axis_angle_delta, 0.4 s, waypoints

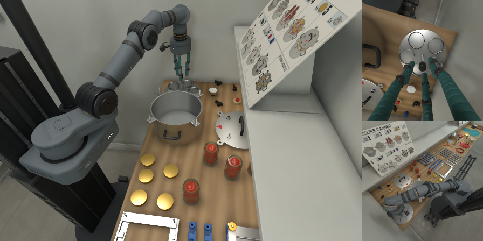R 259 617 115, 0 -1 -100, -94 34 0, 46. Base. Camera 597 -248 712, -27 65 -72, 94 34 -4

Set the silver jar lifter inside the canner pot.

position: 0.1 0.0 -0.6; rotation: 0.89 -0.35 -0.30 0.2
base: 0.0 0.0 0.0
